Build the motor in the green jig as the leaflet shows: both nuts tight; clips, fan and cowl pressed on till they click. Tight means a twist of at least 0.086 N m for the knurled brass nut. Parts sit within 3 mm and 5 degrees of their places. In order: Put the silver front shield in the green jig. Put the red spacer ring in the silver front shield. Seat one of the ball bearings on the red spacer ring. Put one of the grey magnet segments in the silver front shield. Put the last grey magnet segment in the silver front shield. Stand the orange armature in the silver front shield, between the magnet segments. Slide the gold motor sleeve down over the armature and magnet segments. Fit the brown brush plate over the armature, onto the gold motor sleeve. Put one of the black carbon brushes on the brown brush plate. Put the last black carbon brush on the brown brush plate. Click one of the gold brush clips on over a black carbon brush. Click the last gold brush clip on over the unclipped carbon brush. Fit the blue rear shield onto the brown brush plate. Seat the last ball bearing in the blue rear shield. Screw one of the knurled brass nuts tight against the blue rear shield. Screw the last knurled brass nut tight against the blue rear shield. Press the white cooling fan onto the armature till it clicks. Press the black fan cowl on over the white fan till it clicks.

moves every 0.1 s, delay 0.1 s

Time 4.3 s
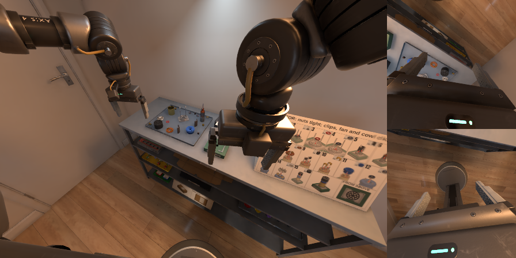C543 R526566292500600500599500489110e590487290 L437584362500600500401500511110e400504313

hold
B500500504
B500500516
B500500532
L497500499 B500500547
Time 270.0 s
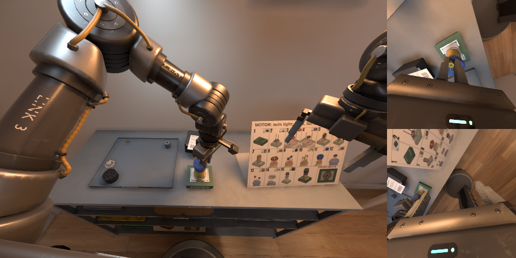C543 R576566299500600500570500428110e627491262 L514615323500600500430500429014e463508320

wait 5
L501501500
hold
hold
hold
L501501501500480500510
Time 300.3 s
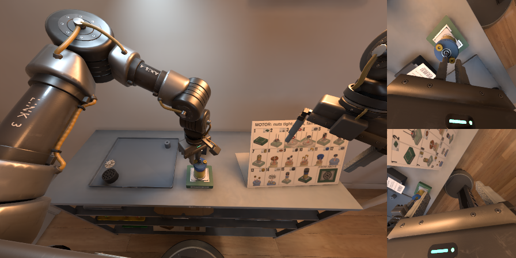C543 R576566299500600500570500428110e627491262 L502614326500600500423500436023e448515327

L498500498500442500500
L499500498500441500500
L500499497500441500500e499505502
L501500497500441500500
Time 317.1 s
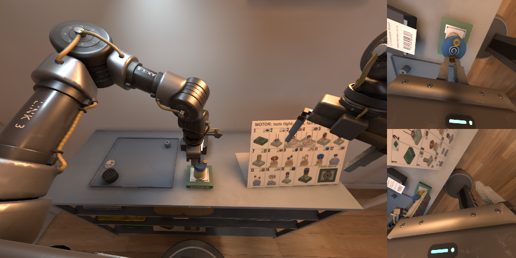C543 R576565299500600500570500428110e627491262 L501614325500600500488500401013e445519329

L500500502500550500500e504491496
L501500502500545500500
L501500501500537500500
L500500500500529500500
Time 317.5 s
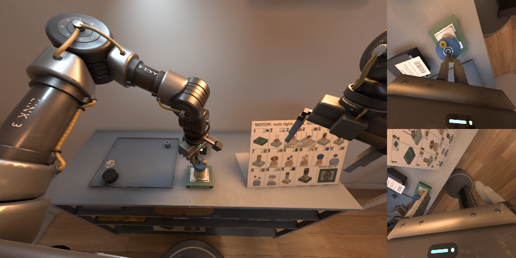C543 R576566299500600500570500428110e627491262 L502614326500600500427500431013e446516328

L500500500500521500500
L500500500500514500500
L499500500500507501500
hold
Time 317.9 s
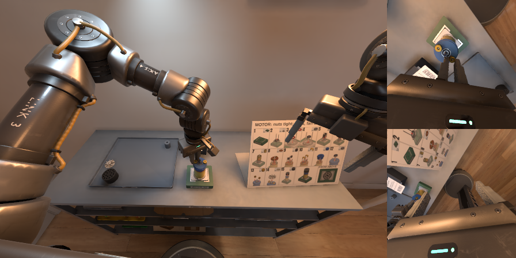C543 R576566299500600500570500428110e627491262 L502614326500600500411500454013e447515327

hold
L498500499500477500510
L497500498500453500507
L497500497500442500500
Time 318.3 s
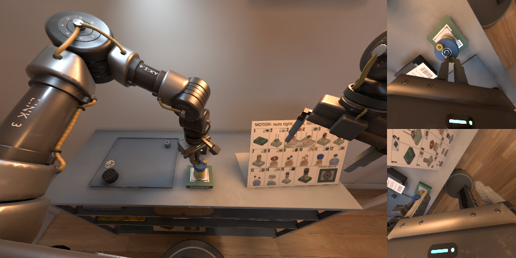C543 R576566299500600500570500428110e627491262 L502614326500600500423500437013e447516328

L498500497500440500500e498507503
L499500497500441500500
L499500497500442500500
L500500497500442500500
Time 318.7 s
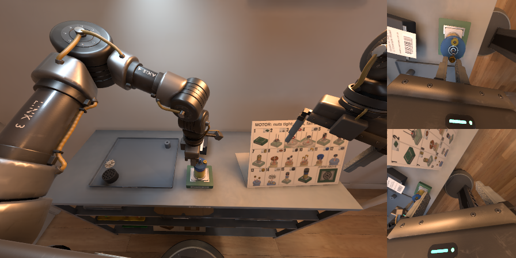C543 R576566299500600500570500428110e627491262 L501614325500600500497500400020e445519329

L501500497500440500500e501505502
L502500497500441500500
L502500498500449500480
L500500499500485500500
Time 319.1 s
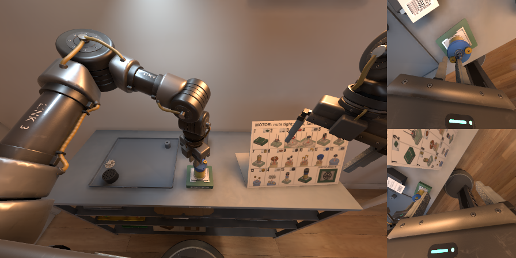C543 R576566299500600500570500428110e627491262 L502614324500600500573500432015e445522330

L498500502500523500500
L498500503500546500500
L498500503500554500500e502491496
L498500503501556500500
